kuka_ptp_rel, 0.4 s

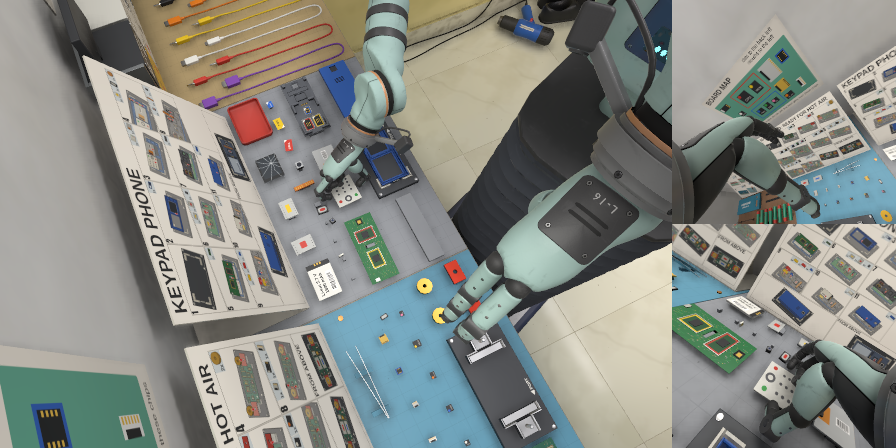R joints -3 58 -31 117 28 -55 93, 365 -297 7, 9 30 -95, 95 -31 0, 32, tips 13 8 91, 13 70 92, 5 36 62. L joints 126 38 -87 90 120 -95 108, 471 -29 463, 0 0 -100, -100 0 0, 81, tips 13 10 103, 18 -89 104, 3 -90 105. Torso joints 356. Base. Camera 614 -52 799, -23 -25 -94, -71 70 -1

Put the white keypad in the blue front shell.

R: PTP_REL {A1 -0.01, A2 -0.02, A3 -0.01, A4 -0.04, A5 -0.03, A6 0.05, A7 -0.02}
R: GRIP(23.4)
R: SET_thumb({thumb_x 0.1, thumb_y 6.7, thumb_z -0.8})
R: SET_index({index_x 0.0, index_y -6.6, index_z 0.1})
